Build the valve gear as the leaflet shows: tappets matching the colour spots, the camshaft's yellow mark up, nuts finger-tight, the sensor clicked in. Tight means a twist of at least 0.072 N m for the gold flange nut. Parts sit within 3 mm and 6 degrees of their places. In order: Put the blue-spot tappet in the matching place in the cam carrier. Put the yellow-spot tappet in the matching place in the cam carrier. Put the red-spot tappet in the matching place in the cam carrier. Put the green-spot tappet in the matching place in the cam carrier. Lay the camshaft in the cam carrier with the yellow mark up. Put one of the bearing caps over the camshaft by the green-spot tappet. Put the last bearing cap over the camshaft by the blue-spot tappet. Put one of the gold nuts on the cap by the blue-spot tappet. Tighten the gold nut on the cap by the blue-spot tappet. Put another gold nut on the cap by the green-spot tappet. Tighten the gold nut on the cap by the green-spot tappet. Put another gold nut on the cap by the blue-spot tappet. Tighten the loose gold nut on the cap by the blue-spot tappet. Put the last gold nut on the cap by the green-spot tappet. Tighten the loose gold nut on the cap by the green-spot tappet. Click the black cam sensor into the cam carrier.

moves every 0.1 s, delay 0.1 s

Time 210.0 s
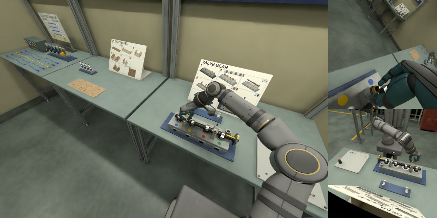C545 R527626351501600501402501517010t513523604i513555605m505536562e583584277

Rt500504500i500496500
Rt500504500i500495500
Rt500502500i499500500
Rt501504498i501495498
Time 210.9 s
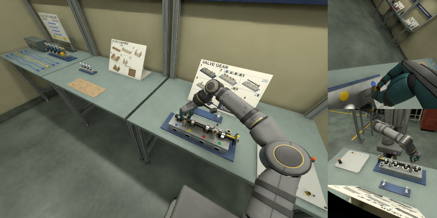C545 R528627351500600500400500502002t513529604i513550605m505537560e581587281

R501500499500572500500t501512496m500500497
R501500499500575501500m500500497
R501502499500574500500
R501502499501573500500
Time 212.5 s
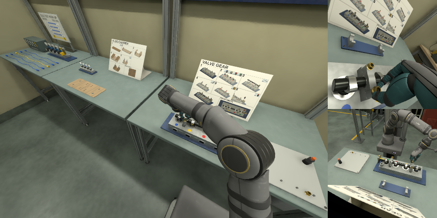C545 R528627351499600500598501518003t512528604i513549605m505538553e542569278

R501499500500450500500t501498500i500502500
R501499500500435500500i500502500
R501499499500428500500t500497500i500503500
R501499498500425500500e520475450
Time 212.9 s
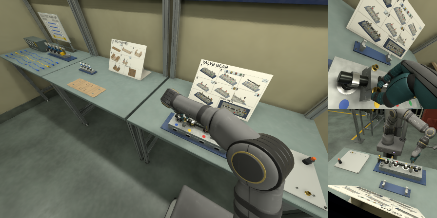C545 R528627352500600500591500543006t512526605i513551605m505538553e546563270

R500500498500425501500t500498499
R501500499500426501500i500501500m500500502
R501500500501429501500t500499500i499502500m500498503
R501499501501429501500m500500503e556514507
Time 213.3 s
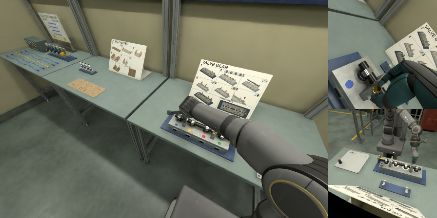C545 R527628351500600498521502598010t512523604i513554605m505538553e552556256

R501498502501428502500i500501500m500500502
R502497502501426503500m500500502
R503495502501425503500m500500502
R503495501501424503500
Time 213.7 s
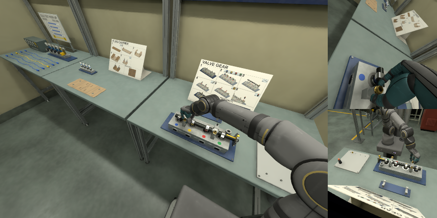C545 R527628351502600498454503589011t512522604i513556605m506537556e572563261

R502498501500424502500i500501500m500500505
R502501500499436502500t501505500i500496500
R501503500499455502500
R501502499499475501500t500505500
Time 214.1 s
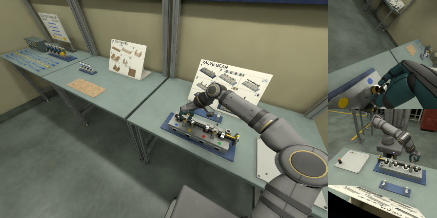C545 R527626351501600501402501517010t512523604i513556605m506537561e582583277

Rt500504500i500496500
R501500499499496500500t500504500i500501500
Rt500502499i500497499
Rt501507497i501492497m500500498
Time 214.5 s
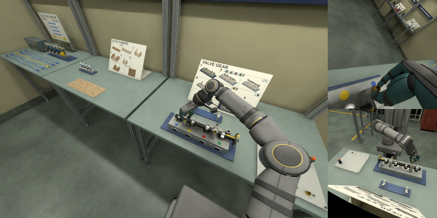C545 R528627351500600501400500496004t513527605i513552606m506537562e580587282

Rt501510496i502488496m500500497
R500499500500505500500
R500499500500525500500m500500497
R500499500500547500500t502510497
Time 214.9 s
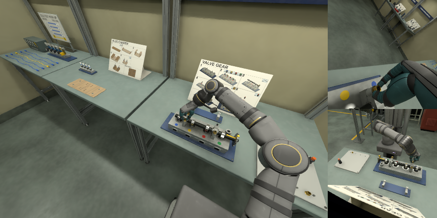C545 R528627351500600500400500496002t513529604i513551605m506537560e580587282

R501499499500565500500m500500497e507451448
R501499499500572500500t501512497i501490497
R501500499501574500500t501512496m500500497
R500501499501574500500t501513496i502489496
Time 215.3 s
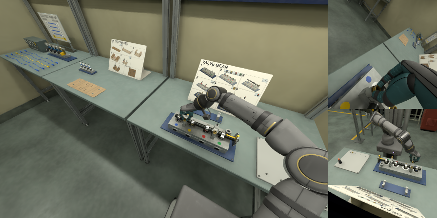C545 R527627351501600499415501553002t513529604i513550605m506537557e582574269

R501501499501572500500m500500498
R501500500501570500500
R501498500501570500500t503512496m500501498
R501498500502571500500
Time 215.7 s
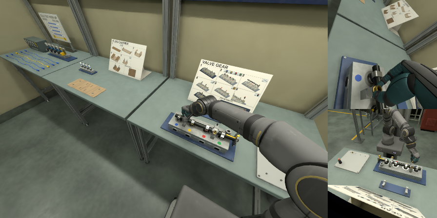C545 R528627351500600498479502598002t512529604i514550605m506537554e559557256

R501498501502572499500
R501498501502574498500
R501498501501575498500
R501498501501575497500
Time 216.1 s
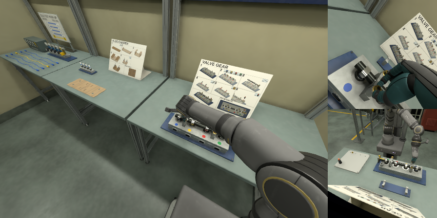C545 R528627351498600499554502584002t513529604i514550605m506538553e549557260

R501498501500567497500e479534552
R501499500500557498500t503511496i501491497
R501499499500532498500t501505499i500497499
R501499499500506499500t501500500i500501500
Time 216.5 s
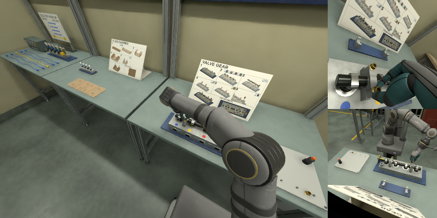C545 R528627351499600500597501524003t512528604i514549604m506538553e543567276

R501499500499475499500t500499500i500501500
R501499500499450500500t500499500i500502500
R501499500500434500500t500498500i500503500
R501499499500427500500t501498500
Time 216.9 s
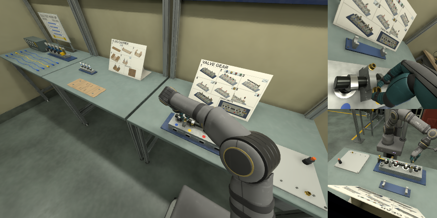C545 R528627352499600500594501534006t512526604i514551605m506538553e544566274

R501499498500425500500i500501500
R500500498500425500500t500499499
R500500498500427500500e522491472
R501500500501430500500t500499500i500501500m500499504
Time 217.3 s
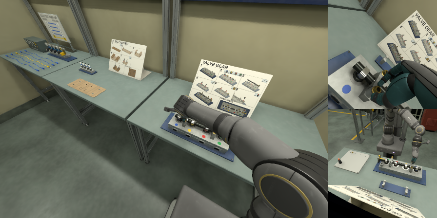C545 R528628351500600498540502592009t513524604i514553605m506538553e550557258

R501500501501431501500i499502500m500499505
R501499502501429502500
R501497502501426502500
R502496502501425503500i500501501
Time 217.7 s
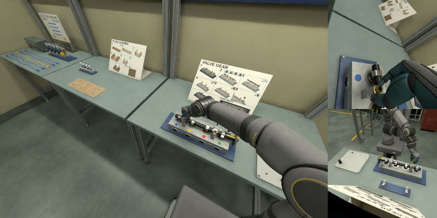C545 R527628351502600498465502594010t512523604i513554604m506537557e563558257

R502495501501424503500t500499500m500500502
R502497501500424502500m500499503
R502500500499434502500t500505500i500496500m499500505
R501502500499453501500t500505500i500495500
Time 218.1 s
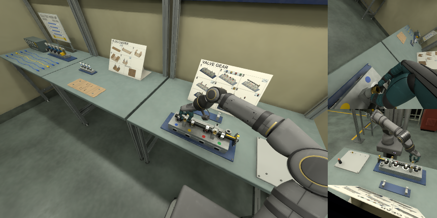C545 R527627351501600501407501538011t512523604i513556605m506537559e582577272

R501502499499473501500i500495500
Rt500504500i500495500
R501500499499495500500t500502500i500499500
Rt501504499i501494498m500500499
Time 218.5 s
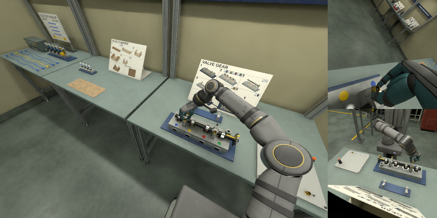C545 R527627351500600501400500498005t512527604i513552606m505537563e580586281

Rt502509497i502489496m500500497
Rt502513496i503486495
R501500499500504500500t502512496i502487495m500500497
R501499500500523500500t502513496i502486495m500500497e513488482
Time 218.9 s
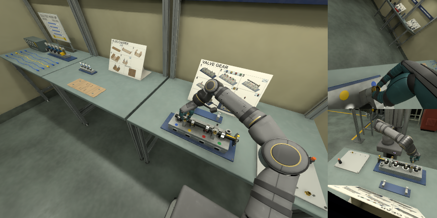C545 R528627351500600500400500495002t512529604i514550605m505537560e579587282

R501499499500545500500
R501499499500563500500m500500497
R501500499501572500500i502487495
R500501499501574500500
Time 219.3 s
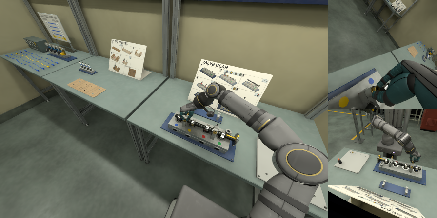C545 R527627351501600500403501523002t513529604i514550605m505537558e583579274

R500502499501575500500m500500498
R501502499501573500500
R501500499501571500500
R501499499502569500500m500500498
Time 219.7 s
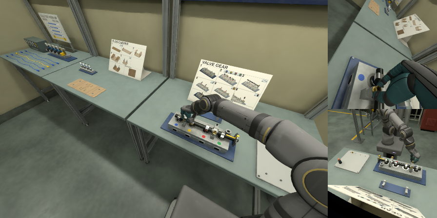C545 R527628352501600498458502591002t511529604i514549605m505537555e565560259

R502498500502569500500
R502498500502570500500
R501498501502573499500
R501498501502574498500
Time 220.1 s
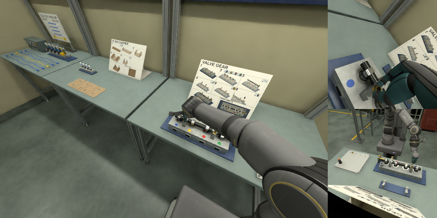C545 R528628351499600498523502597002t511529604i514550605m505537553e550556257

R501498501502575498500e481530553
R501498500501569498500
R500499500501560498500t504513495i501489496
R500499500500538498500t502506498i500495498
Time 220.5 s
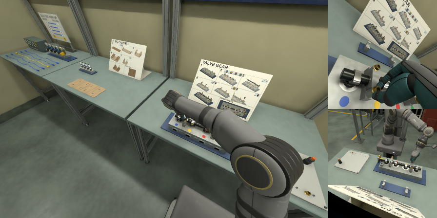C545 R528627352499600500591501542002t511528604i514549605m505537553e545564271

R500499500500512499500t501500500i501500500
R501498500500481499500t500499500i500501500
R501498500500455500500t500498500i500501500
R501499499500437500500t501498500i500502500
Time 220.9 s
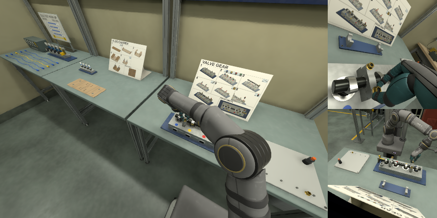C545 R528627351500600500598500518004t511527604i514551605m505537553e542568277

R501500499500429500500t500497500i500503500
R501500498500426500500t500496500i500503500
R500500498500425500500
R500500498500426501500m500500502e521489469
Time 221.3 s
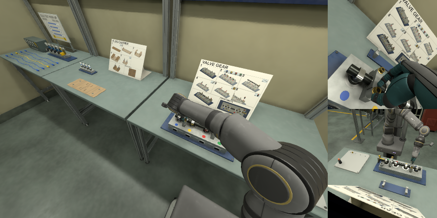C545 R528628352500600499562501579009t511524605i514553605m505537553e548558262

R501500500500429501500t501500500i500502500m500499505
R502500501501431501500t501500500m500500502
R501500502501430501500m500500502
R501498502501427502500m500500501
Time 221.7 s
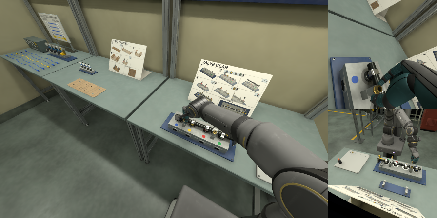C545 R527628351501600498487502599011t512522604i514555605m505537556e556556255

R502497502501425503500i499501501
R502495502500424503500m500500502
R503497501500424503500
R502500500499431502500t501505500i500495500m500500505
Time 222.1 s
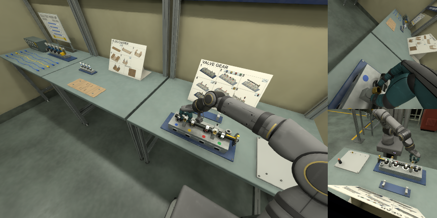C545 R527627351502600500419501559012t512522604i513556606m505536557e578570266

R502502500499449502500i501493500
R501502499499469501500t501505500i501493500
R501501499t500505500i501493500
Rt500502500i500498499
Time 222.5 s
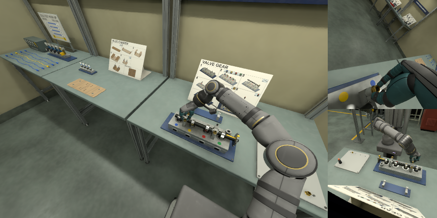C545 R527627351500600500400500503005t513526604i513552606m505536562e580585281

Rt500504498i501492497
Rt501509497i502487495m500500498
Rt502513495i503484494m500500497
R501499500500501500500
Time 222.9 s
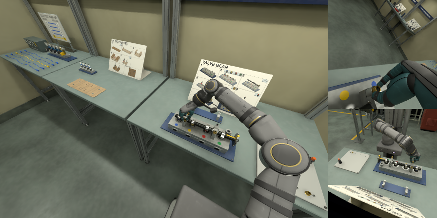C545 R527628351500600500400500495003t512528604i513550606m505537562e579586282

R501499500500518500500t502512496m500500497e510490486
R501499499500541500500m500500497
R501499499500561500500
R501499499500571500500m500500497
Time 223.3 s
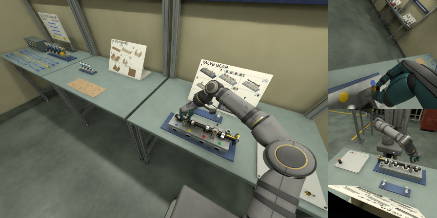C545 R527628352500600500400500504002t513529604i515549606m505537559e581583278

R501500499500574500500
R501501499500575500500
R501501499501573500500t503513496i500486495m500500498
R501500499501570500500
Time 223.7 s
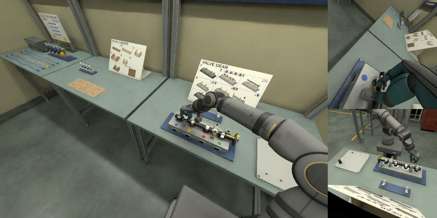C545 R527628352501600498438502578002t512528604i515549605m505537555e573564262

R502499499502568500500t505513496i501487495m500501498
R502499499502567500500
R502499499502569499500
R502499500502571499500
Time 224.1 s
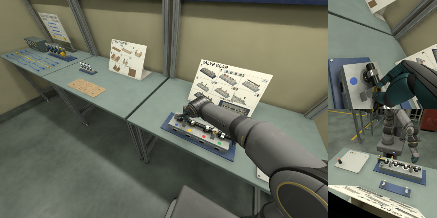C545 R527628352500600498499502600002t511528604i514548605m505537553e552556255

R501499500502574498500
R501499500501575498500e482528552
R500499500501572498500
R500499500500563498500
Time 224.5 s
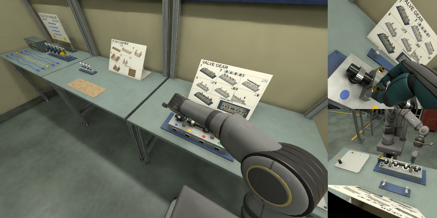C545 R528628352499600499577502564002t513528604i514549605m505538553e546560266

R500499500500546498500t502508498i501492498
R500499500500519499500t501501500i500499500
R501499500500491499500t501499500i500501500
R501499500500462500500t501499500
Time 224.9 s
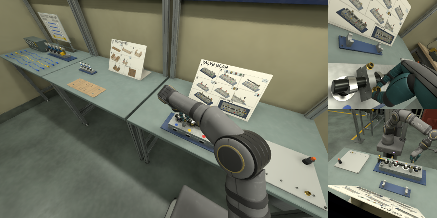C545 R528628351500600500599500513003t513527604i513549606m505538553e541569278

R501499500500442500500t501498500i500502500
R501499499500430500500t500497500i500502500
R500499498500427500500t500495500i500506500m500499502
R500500498500426500500m500498504
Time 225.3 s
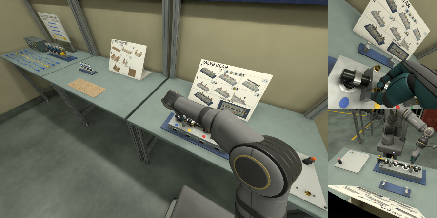C545 R528628352500600500580500559007t513525605i513551606m505538553e546561267

R500500498500428501500t499498500m500499506
R501500499500431501500t499501500i499502500e523494480
R501501501501434501500t500501500i499501499
R501502502501433501500t500501500m500500502
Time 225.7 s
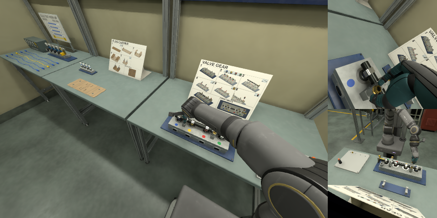C545 R527628351500600498513502599013t513522605i513557606m505536558e551556255

R501500502501432502500i500498499m500500502
R502498501501446502500m500500502
R502495501501467503500m500500502
R502496500501486502500e521513508
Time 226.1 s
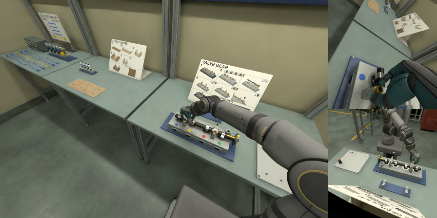C545 R527629351502600499451502587011t513522605i512557605m505536560e568561260

Rm500501501
Ri500500501
hold
hold
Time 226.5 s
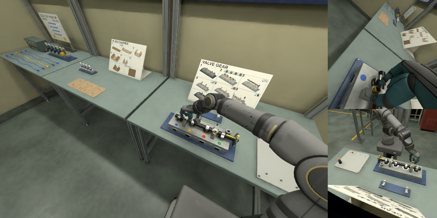C545 R528627351500600500435500576011t513522605i512557605m505536562e573564261

R500500500500492500500t500504500i500495500
R500500500500486500500t500505500i501493500
R501500500500486500500t500505500i501493500
Rt500505500i501493500
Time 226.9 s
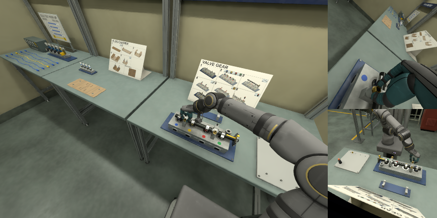C545 R528627351500600500430500572007t513525605i513553606m505537562e575566263

Rt500505500i501493500
R500500500500503500500t500504499i501493498
R500500500499523500500t501515494i503482492m500500498
R500501500499545500500t503525488i505473485m500500497
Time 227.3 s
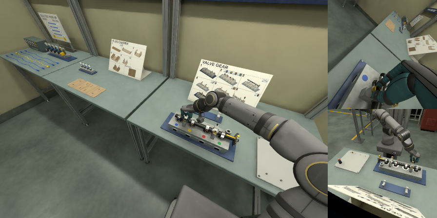C545 R528627352500600500427500568003t513528605i513549607m505537562e577567264

R501501499499561499500t504529485i506471483
R501500499500566499500t505530485m500500497
R502499499501566500500i505473485
R503499499502566500500t510529486m500500497
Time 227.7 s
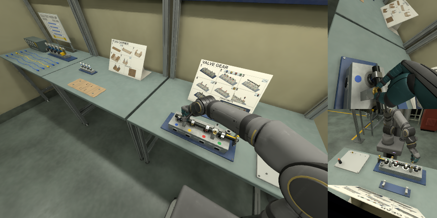C545 R527628352501600498480502598000t507529604i514546605m505537558e559557257

R504498499502562500500t512529486
R504498500502555499500
R503499499502548499500t514528486m500500498
R502499499501543498500
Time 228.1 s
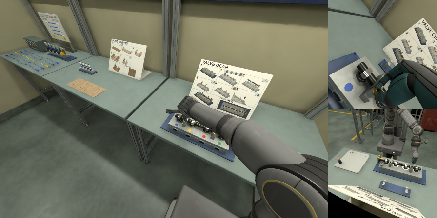C545 R527628351499600499538502593000t506530603i515547605m505537556e549556257

R502499499501541499500
R501499499500540499500t513529486m500500498
R501499499500539499500
R501499499499539499500
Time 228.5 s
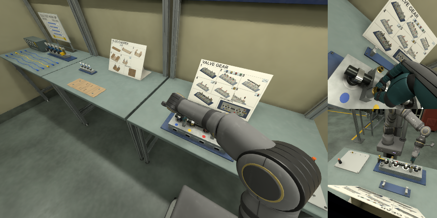C545 R528628352499600500579500561000t508529604i515547605m505537554e546560265

R500499499500539500500t514529485m500501499
R500499499500539500500
R500498499500534500500t516529485e490522526
R500498499499522500500
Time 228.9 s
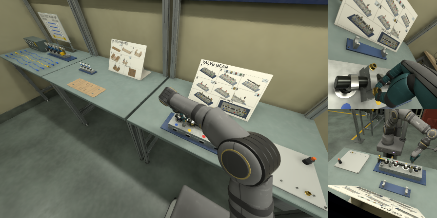C545 R528628352500600501597500522000t506530603i515546605m505538553e541566274

R500498499499511500500t518529485i504474485
hold
R500498498500501500500t520530485
hold
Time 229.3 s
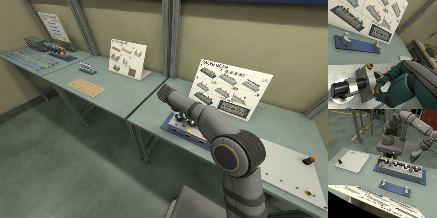C545 R528628352500600500600500508000t505530603i515546605m505538553e540570278

hold
hold
Rt512518494i501484493
R500497499t501502500i500498500
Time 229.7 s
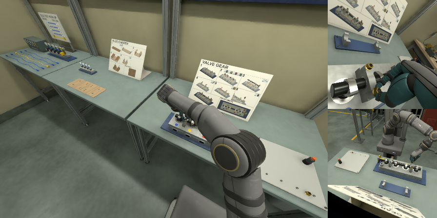C545 R528628351501600500600499508000t505530603i515546605m505538553e540570278

Rt499499500i499501500
Rt499497500i497501500
Rt500497500i499501499
Rt501497500i499501499
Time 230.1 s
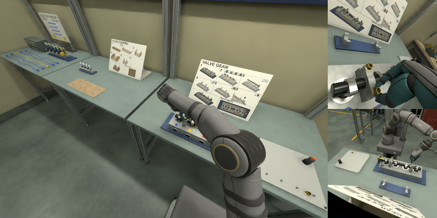C545 R528627352500600500600500508003t504528603i516549606m505538553e540570279

Rt503494500i499506499m500499503
Rt505495500i498507499m500500505
Rt506497501i497507499m500500505
Ri498503500m500500505
